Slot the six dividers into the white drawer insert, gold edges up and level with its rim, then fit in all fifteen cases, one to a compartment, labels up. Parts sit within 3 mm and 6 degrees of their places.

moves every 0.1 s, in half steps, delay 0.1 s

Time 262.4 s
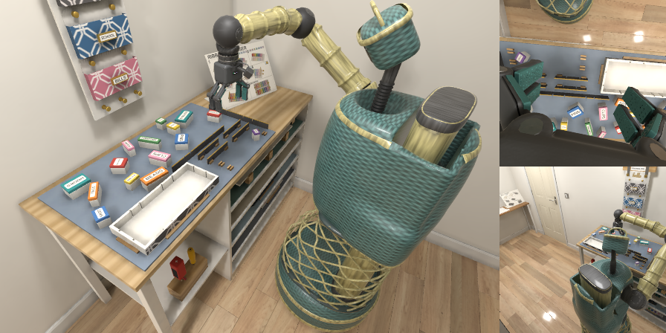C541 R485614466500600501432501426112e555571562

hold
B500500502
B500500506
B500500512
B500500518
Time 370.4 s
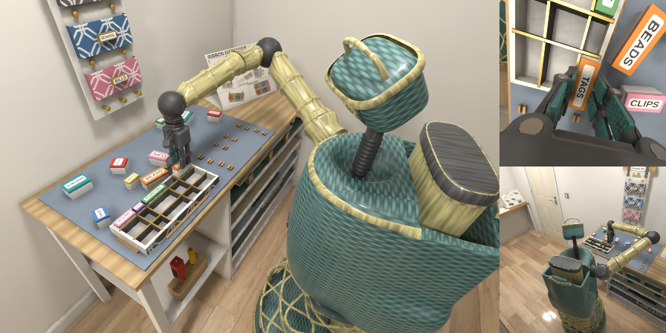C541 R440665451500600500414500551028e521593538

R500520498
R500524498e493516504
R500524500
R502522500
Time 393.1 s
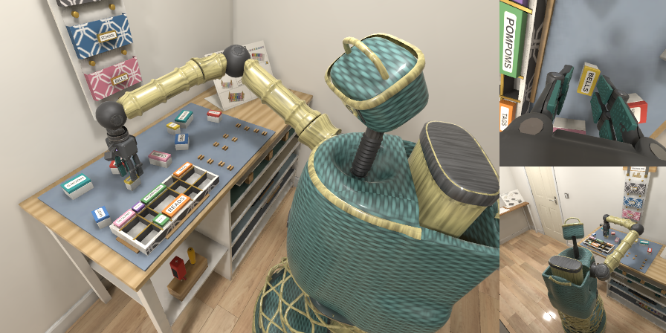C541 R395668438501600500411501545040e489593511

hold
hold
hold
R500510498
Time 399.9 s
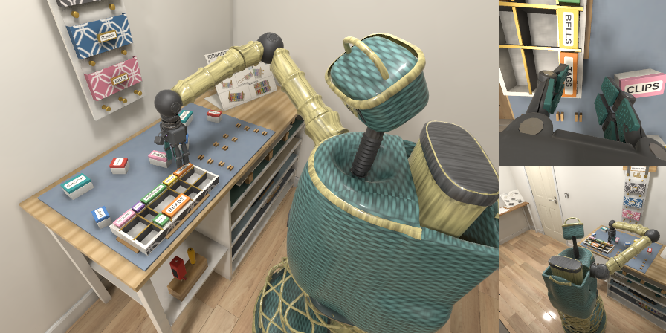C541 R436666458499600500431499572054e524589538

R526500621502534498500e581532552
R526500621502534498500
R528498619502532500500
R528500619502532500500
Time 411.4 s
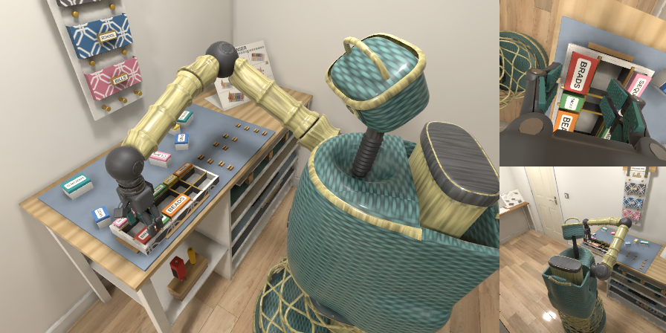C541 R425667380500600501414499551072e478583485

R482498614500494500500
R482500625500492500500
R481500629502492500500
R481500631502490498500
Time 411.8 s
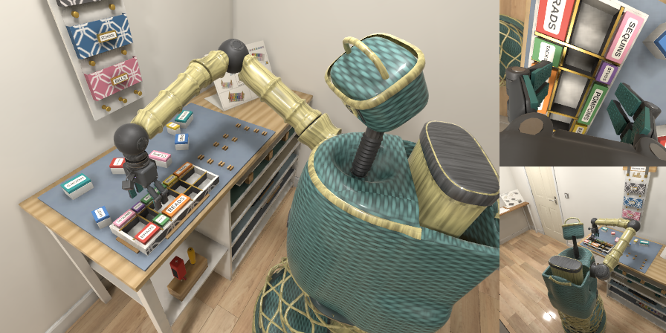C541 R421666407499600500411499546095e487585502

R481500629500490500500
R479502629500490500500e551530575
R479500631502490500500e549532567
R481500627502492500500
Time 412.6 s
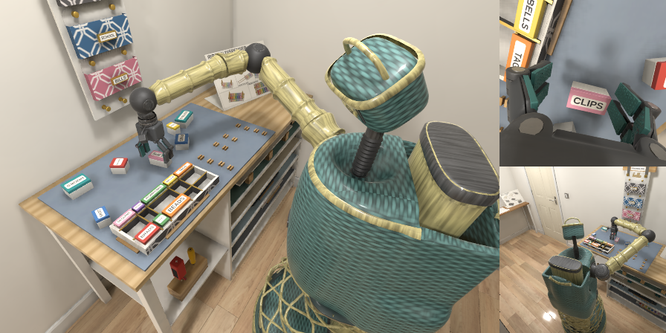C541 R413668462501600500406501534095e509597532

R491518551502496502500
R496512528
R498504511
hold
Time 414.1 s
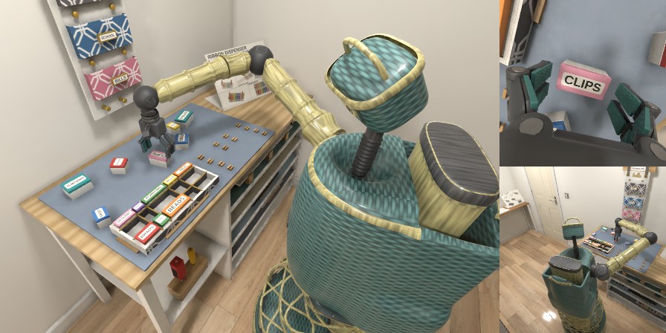C541 R412671472500600500405500532095e513601536

R499516496
R500520498
R500516498
R500510498
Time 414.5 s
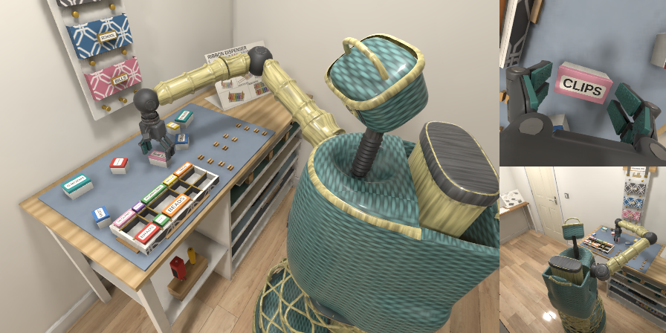C541 R412674472500600500405500532095e512602536

R500506498
hold
hold
R500500500500500500483
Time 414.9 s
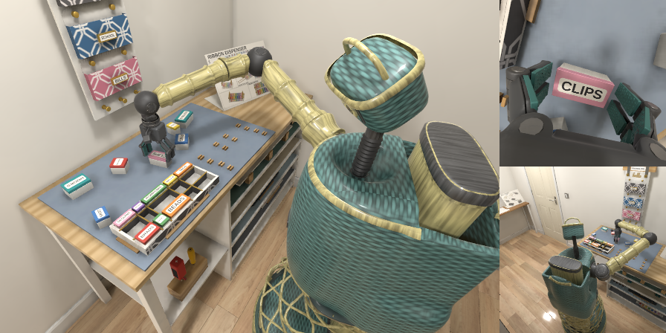C541 R412676472500600500405500532095e512602536

hold
hold
hold
hold
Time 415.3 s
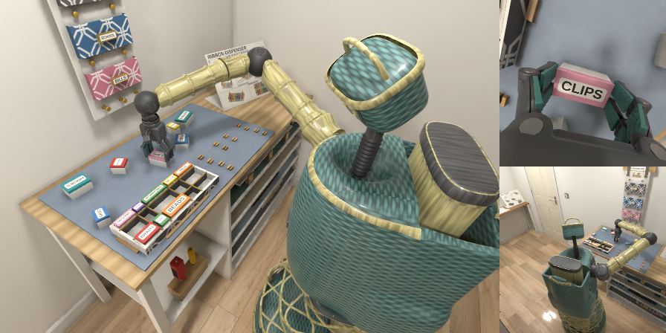C541 R412676472500600500405500532082e512602536

hold
R500478500500500500494
R502454498
R503432497500502500500
R507426494500506500500
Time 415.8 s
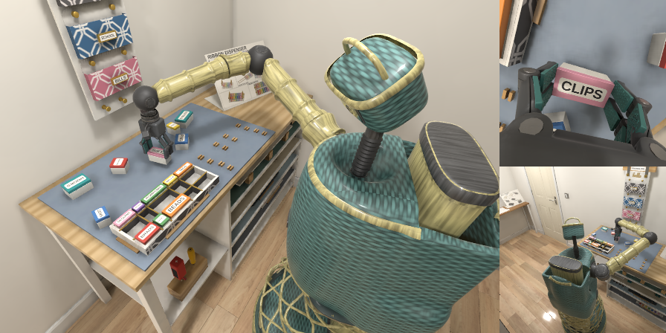C541 R412669472500600500405500532082e513600536

R519444486500520500500e512476497
R535466474502536500500e517480502
R555486461500552500500e523476503
R571494450500566498500e529470504
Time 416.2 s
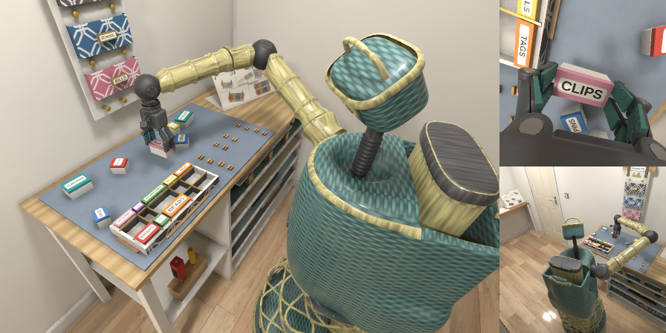C541 R418659468500600501414499551082e516595536

R582498445500576498500
R586500442500578498500
R587500440500580498500
R587498440500580500500
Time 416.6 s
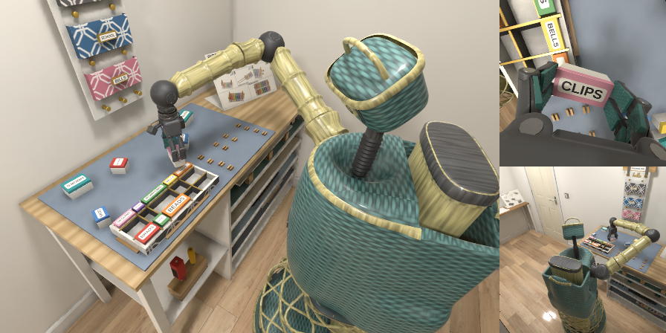C541 R436659455500600501456499590082e523587536

R582498443498580500500
R575498449498578498500e522462489
R564500455498572498500e517464486
R553502462500564498500e515466482
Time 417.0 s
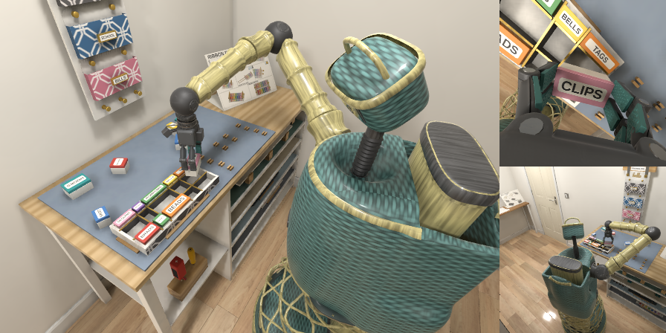C541 R453659444500600501515500599082e529578534

R541510471500552498500
R528520480500538498500
R516526488500522498500
R508528492500510500500
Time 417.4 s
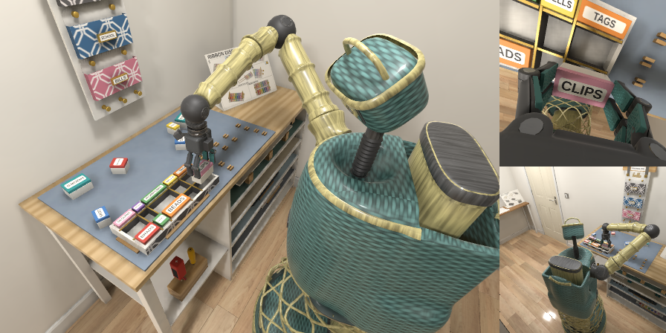C541 R461662438500600501548499588082e531571530

R503520497500504500500
hold
R500502500
hold
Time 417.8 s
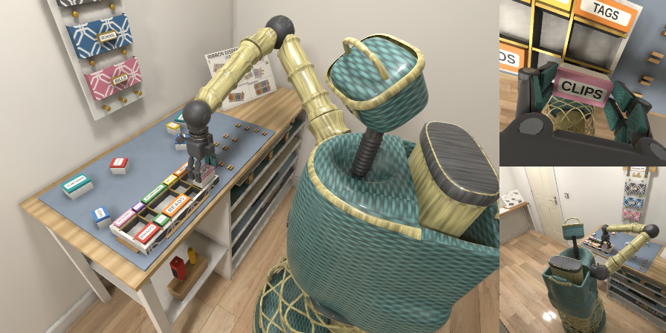C541 R462665437501600500551499586082e530572530

hold
hold
R500502500
R498504502
R498504502
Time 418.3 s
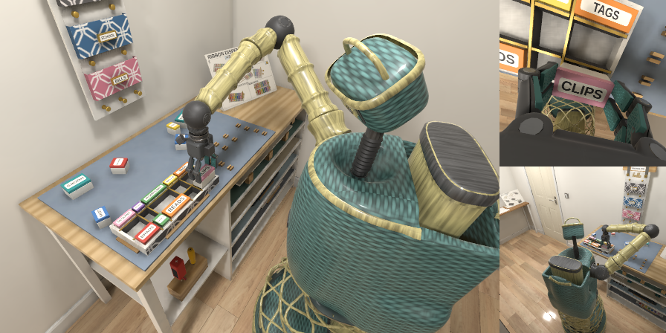C541 R462666438501600501551499586082e529572530

hold
R500504498
R500508498
R500516500
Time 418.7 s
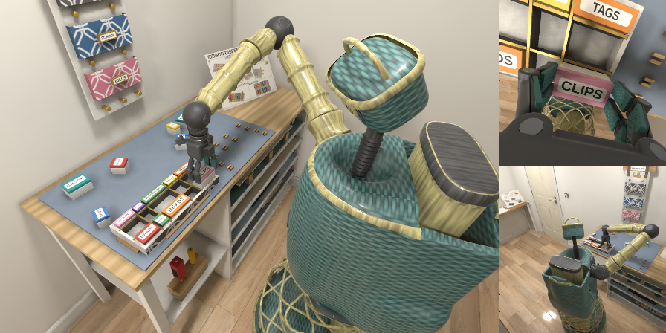C541 R461667438501600500551499586082e529572530

R502520500
R502524500
R500526498
R500522498
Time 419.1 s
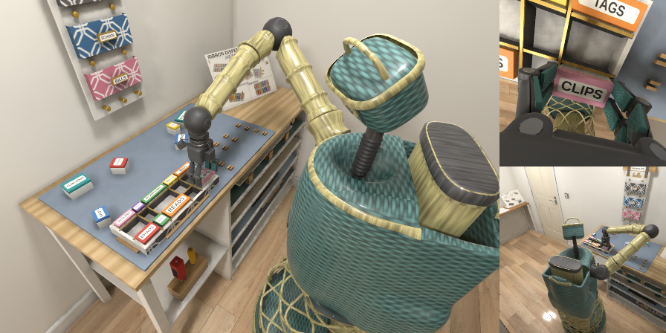C541 R462671438501600501551499586082e527573530

R500514500
R500506500
hold
hold
R500502500500500500510
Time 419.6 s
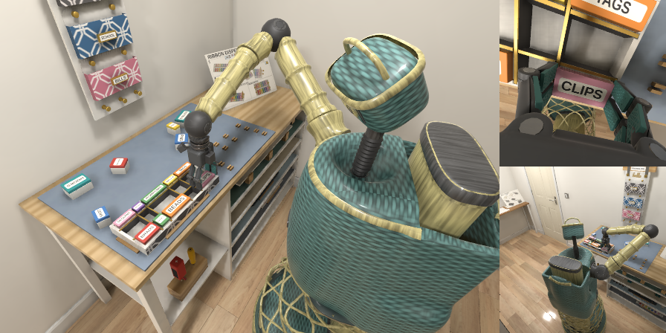C541 R462675438500600501551499586082e526574530

R500500500500500500507
R500498500
R500492498
R498476498
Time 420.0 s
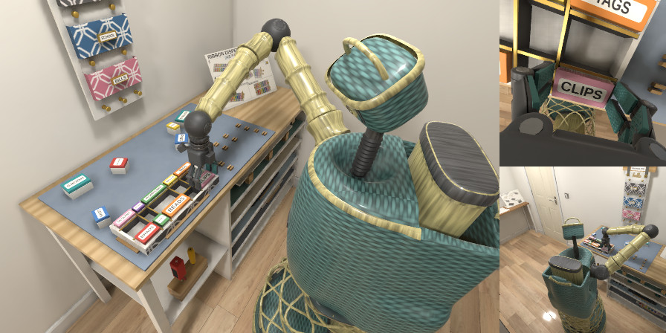C541 R462675438500600500551499586089e526574530

R493464495500502500465
R476464485500504500500
R453474473500504500500e465490471
R424488459500508500500e437494454
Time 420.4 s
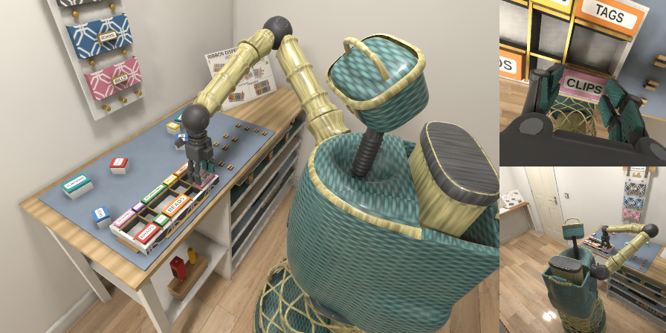C541 R459668437500600500552500585055e526572528

R405498447500512500500
R395500439500514500500
R390500438500514500500
R391500440500514502500
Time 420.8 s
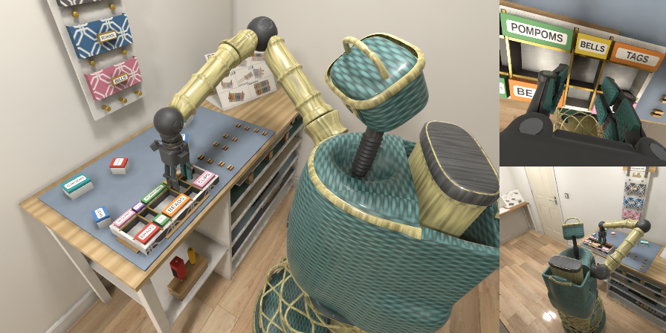C541 R439666426501600501559499581054e510570515

R389500440500516502500
R388500438498516502500
R390500438498516502500
R393502441500514502500
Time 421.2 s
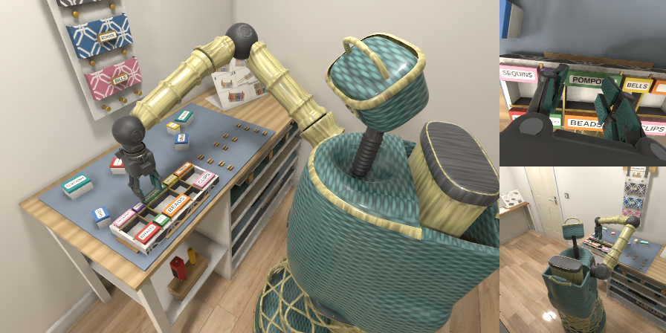C541 R418666414501600501567499575054e492572496

R396502445500514502500
R407502451500514502500
R423504457498510502500
R442508470499508504500
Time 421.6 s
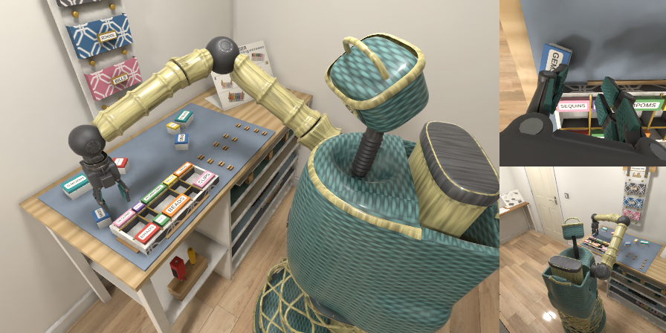C541 R392667401502600501575498566054e478578478

R458514478501506504500
R477510487
R490504494
R498498500
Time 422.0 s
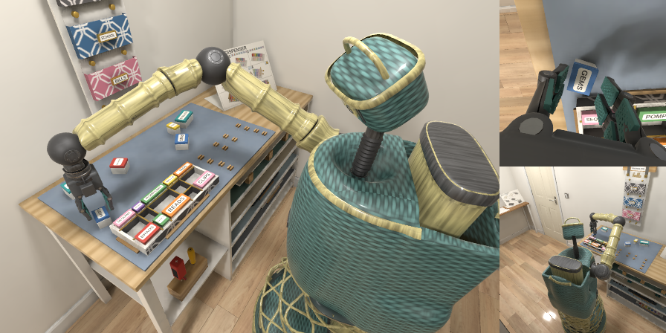C541 R382669395501600501578499563054e472583470

hold
R500500500500502500500
hold
R500500500500500500500
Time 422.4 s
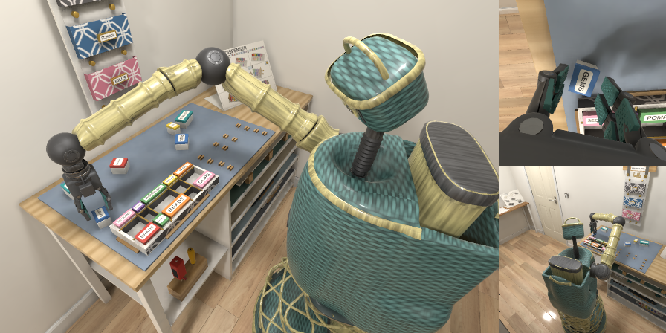C541 R382669395500600501578500562054e472583470

hold
R500508500
R502518502
R502522502
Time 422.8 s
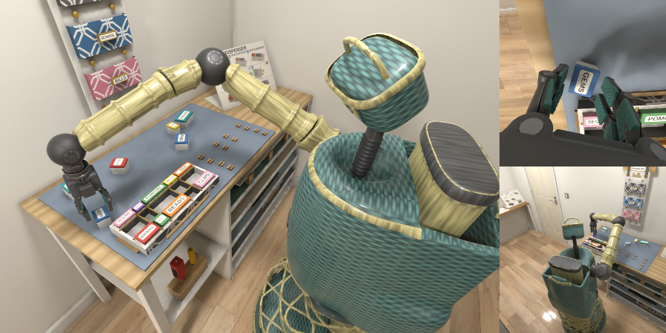C541 R382670395500600500578500562054e472583470

R500520502
R500514500
R500508500
hold
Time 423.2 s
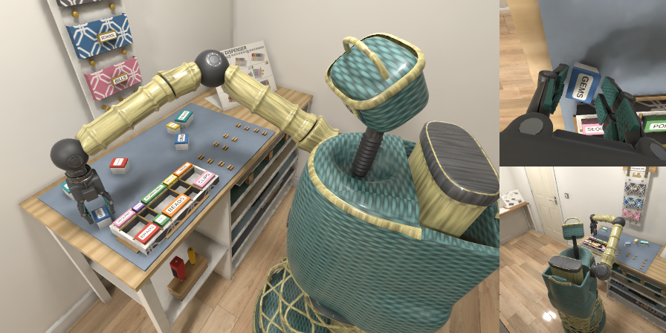C541 R382674396500600501578500562054e471585470

hold
R500500498500500500484
hold
R502500500
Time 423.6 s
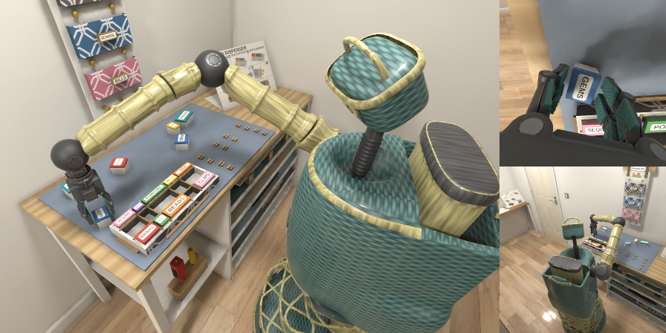C541 R382674396500600500578500562049e471585470

hold
hold
R500500500500500500495
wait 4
R500502500
hold
hold
R500480502
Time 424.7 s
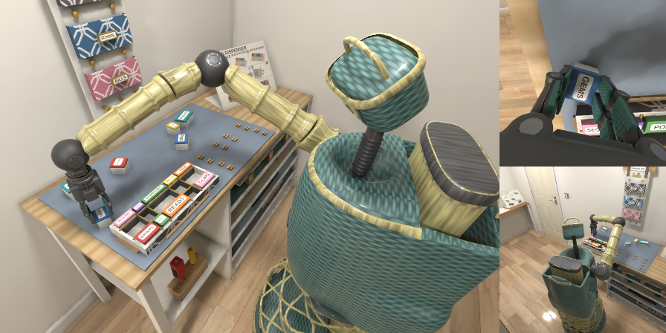C541 R382674396500600500578500562042e471585470

R500458502
R502436500500498500500
R506428501500494500500
R522442507500484500500
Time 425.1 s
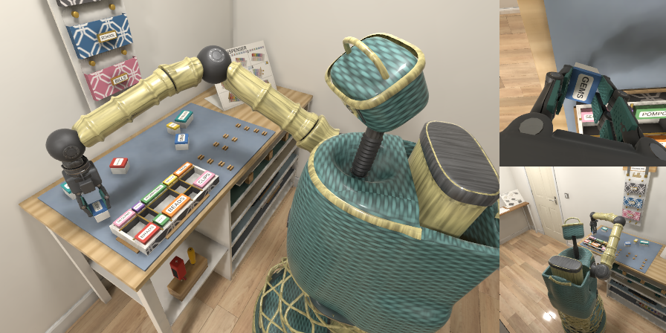C541 R383664396500600500578500563042e473582470

R543464517500470500500
R565482527500452500500
R583494533500438500500
R596498536500430498500
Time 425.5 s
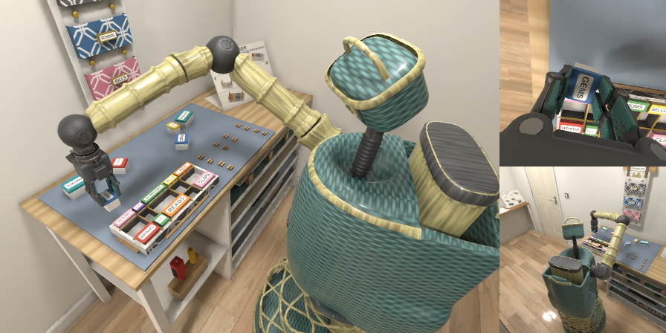C541 R394657400499600501556500583042e479576479

R600498538500424498500
R603500539500422498500e544516591
R603500539500422498500
R603500541500424498500
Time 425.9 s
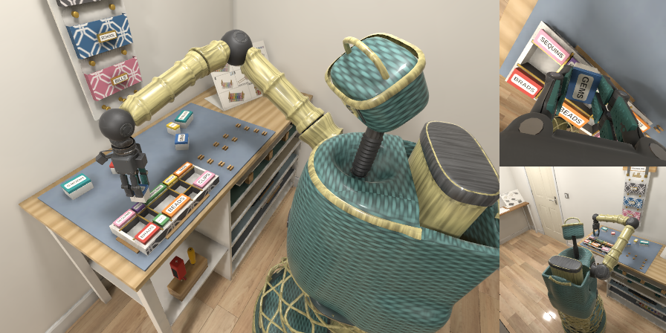C541 R413657408499600500509500600042e490577498

R603500539502424498500
R596500536502424498500
R587500534500424498500
R576506529500432498500
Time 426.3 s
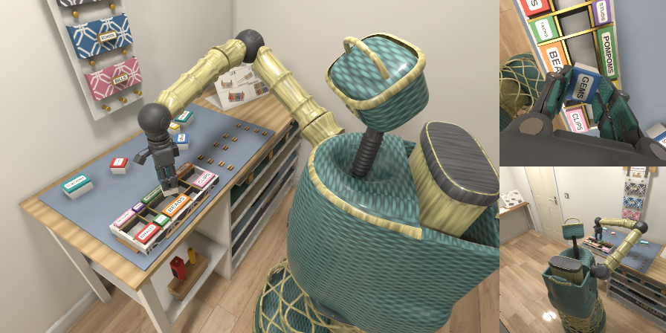C541 R436657416499600500453499588042e501581515

R562510523502442498500
R547516516502454498500e517528533
R531516512500468498500e509526525
R518512508500482498500e508514517
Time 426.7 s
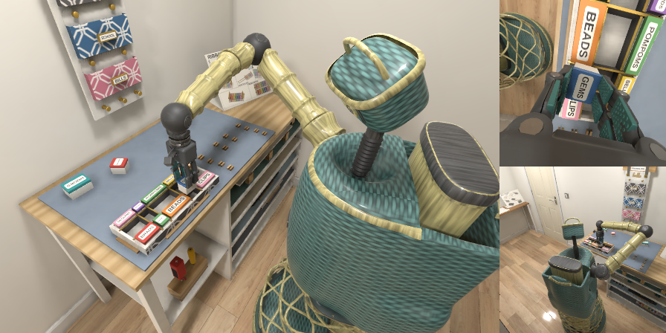C541 R451660421500600500417500556042e508586525

R509502502500492500500e503504505
hold
hold
hold
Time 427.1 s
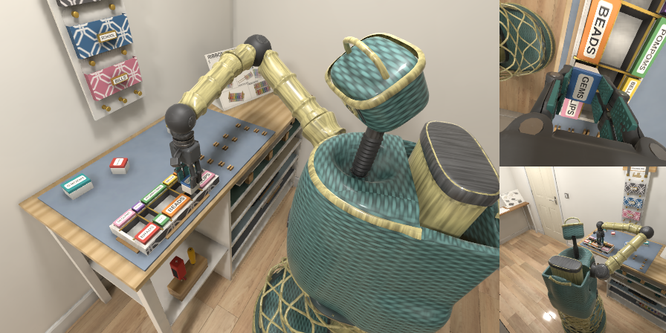C541 R452661422500600500414500551042e509588528

R500504500
R500510500502500500500
R500514500
R500516498
R502520498
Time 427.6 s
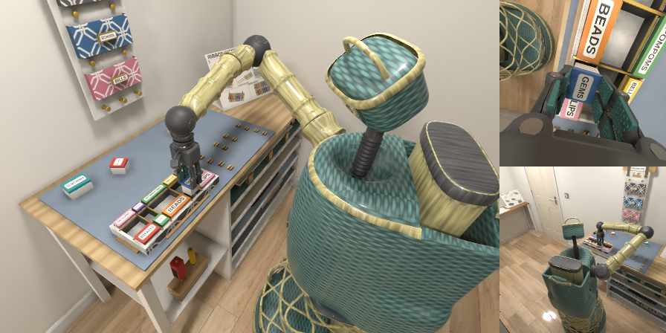C541 R452663422500600501414500551042e508589527

R502524500
R500524500
R498524498
R500524498
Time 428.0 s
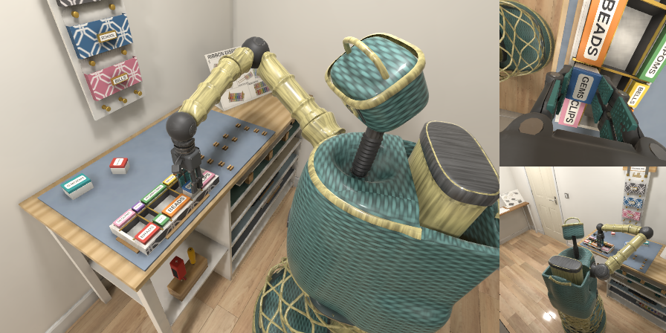C541 R452668422501600501414500551042e507591527

R500524500
R500520500
R500514500
hold
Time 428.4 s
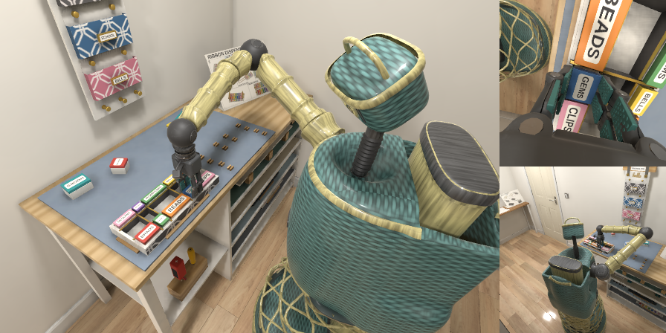C541 R452673422500600501414500551042e506592527

hold
R502502500500500500510
R502500500500500500507
R500498498
